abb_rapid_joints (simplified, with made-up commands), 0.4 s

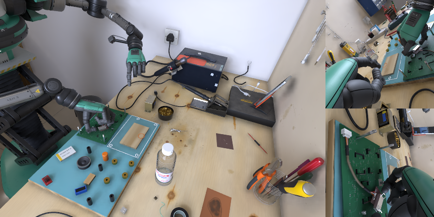R joints 58 33 -74 103 18 -57 15, 553 -22 24, 42 -24 -88, 60 79 7, 22, tips 16 21 107, 17 73 108, 6 43 74, -10 40 66, -22 39 59. L joints 62 67 -64 97 119 -38 -55, 550 206 113, 19 -30 -93, -49 80 -35, 0, tips 32 -78 95, 29 -110 121, 6 -41 64, -10 -37 59, -22 -37 54. Torso joints 217. Base. Camera 926 -399 558, -27 72 -64, 91 41 7
T_ROB_R: MoveAbsJ [58.5,32.6,-73.5,103.0,17.8,-56.6,15.3], v10, fine, tool0;
T_ROB_R: g_MoveTo 22.4;
T_ROB_R: Set_thumb [16.5,20.7,106.6];
T_ROB_R: Set_index [16.6,73.0,107.7];
T_ROB_R: Set_middle [6.0,43.2,73.8];
T_ROB_R: Set_ring [-9.7,40.4,65.8];
T_ROB_R: Set_little [-21.5,39.2,59.1];
T_ROB_L: MoveAbsJ [62.4,67.4,-63.8,97.5,119.3,-38.5,-54.7], v10, fine, tool0;
T_ROB_L: g_MoveTo 0.0;
T_ROB_L: Set_thumb [32.4,-78.2,94.9];
T_ROB_L: Set_index [28.6,-110.1,121.1];
T_ROB_L: Set_middle [5.6,-40.5,63.6];
T_ROB_L: Set_ring [-10.1,-37.3,58.9];
T_ROB_L: Set_little [-22.3,-37.4,54.4];
Set_torso [216.8];
Set_base [0.0,0.0,0.0];

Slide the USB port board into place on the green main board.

T_ROB_R: MoveAbsJ [58.4,32.5,-73.6,102.7,17.7,-56.4,15.3], v10, fine, tool0;
T_ROB_R: g_MoveTo 15.7;
T_ROB_R: Set_thumb [17.4,26.2,106.4];
T_ROB_R: Set_index [17.6,67.0,107.5];
T_ROB_R: Set_middle [5.8,43.5,73.6];
T_ROB_R: Set_ring [-9.8,40.5,65.5];
T_ROB_R: Set_little [-21.3,39.5,59.1];
T_ROB_L: Set_thumb [32.8,-78.4,94.4];
T_ROB_L: Set_index [28.5,-110.0,121.2];
T_ROB_L: Set_middle [5.5,-40.6,63.5];
T_ROB_L: Set_ring [-10.1,-37.4,58.8];
T_ROB_L: Set_little [-22.0,-37.5,55.1];
